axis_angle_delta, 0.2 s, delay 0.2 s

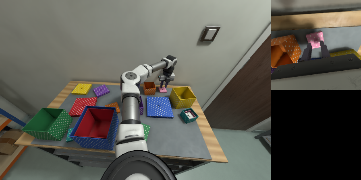R 865 -179 59, -1 1 -100, 18 -98 -1, 28. Base. Camera 252 6 587, 72 6 -69, 8 -100 0

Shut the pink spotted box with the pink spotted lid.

position: 0.0 0.0 -2.4; rotation: 0.25 0.20 -0.95 0.7; gripper: 0.0
base: 0.0 0.0 0.0
